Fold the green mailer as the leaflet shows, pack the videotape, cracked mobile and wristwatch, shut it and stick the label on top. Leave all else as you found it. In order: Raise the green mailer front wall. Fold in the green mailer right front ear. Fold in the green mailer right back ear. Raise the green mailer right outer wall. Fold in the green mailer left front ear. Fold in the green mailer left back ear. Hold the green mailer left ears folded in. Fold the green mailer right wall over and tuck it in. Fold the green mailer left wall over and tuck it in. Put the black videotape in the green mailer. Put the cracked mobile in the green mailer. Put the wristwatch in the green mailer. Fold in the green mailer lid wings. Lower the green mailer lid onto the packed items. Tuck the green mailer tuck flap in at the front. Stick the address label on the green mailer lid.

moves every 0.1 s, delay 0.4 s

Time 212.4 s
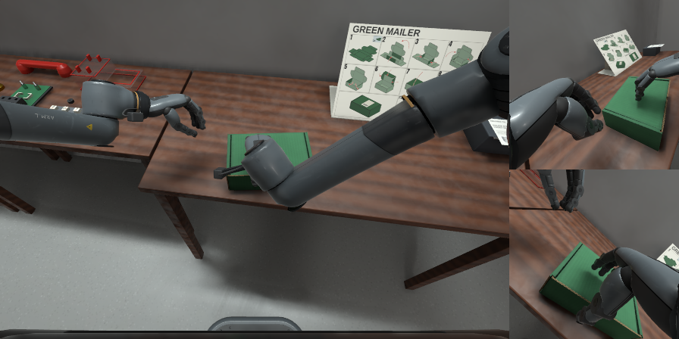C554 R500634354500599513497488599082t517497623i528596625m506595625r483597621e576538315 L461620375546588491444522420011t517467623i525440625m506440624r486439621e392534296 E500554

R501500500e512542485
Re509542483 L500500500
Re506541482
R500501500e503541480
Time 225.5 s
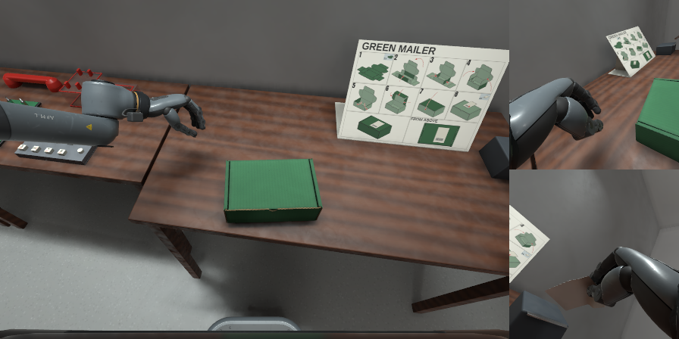C555 R690616339542546578521411541000t517541622i524553625m506554624r487550620e599608236 L461621374546588491444522420011t517467623i525440625m506440624r486439621e392534296 E500554

Re509491489
Re509490489
R500499501e510489489
Re511488490
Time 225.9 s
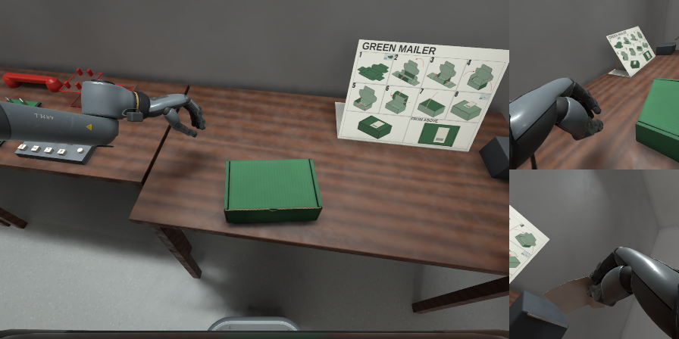C555 R690616338542546579521411541000t517541622i524553625m506554624r487550620e600607234 L461621374546588491444522420011t517467623i525440625m506440624r486439621e392534296 E500554

Re511487490
Re511486491
R499500500e512484491
Re513481492
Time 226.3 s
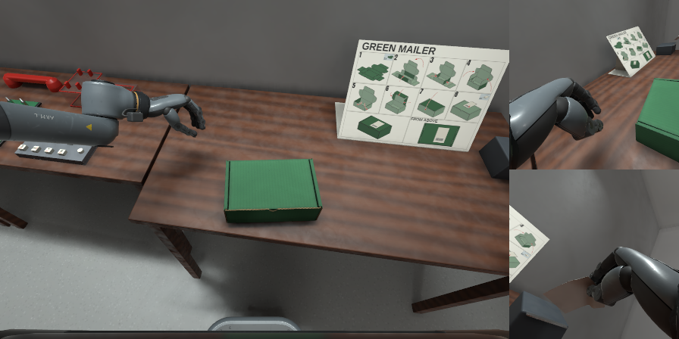C555 R690616338542546578521411541000t517541622i524553625m506554624r487550620e604603230 L461621374546588491444522420011t517467623i525440625m506440624r486439621e392534296 E500554

R500499501e514479494
R500499501e516477495
R493500500e511481493
R480500498500498500500
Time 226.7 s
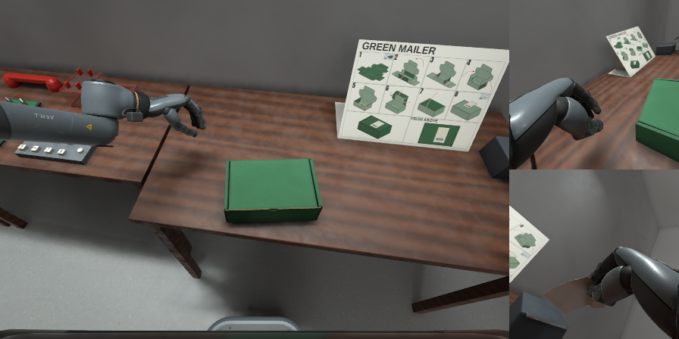C555 R690615339542546578521411541000t517541622i524553625m506554624r487550620e609596226 L461620374546588491444522420011t517467623i525440625m506440624r486439621e392534296 E500554

R467499497501497500500
R458499496501496500500
R452499497501495499500i499490496m500495498
R449500497501495499500e483509478
